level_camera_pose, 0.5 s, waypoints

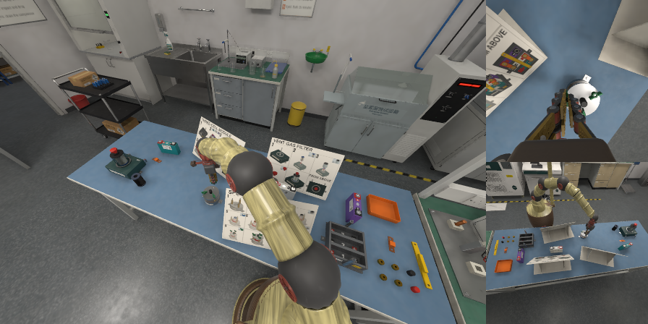R -170 788 548, 1 100 0, 16 0 -99, 3. Base. Camera 921, 0 75 66, 100 0 0
R458697387501600500516500401003 B500500500

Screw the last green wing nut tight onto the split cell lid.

R456700384501600500516500401000
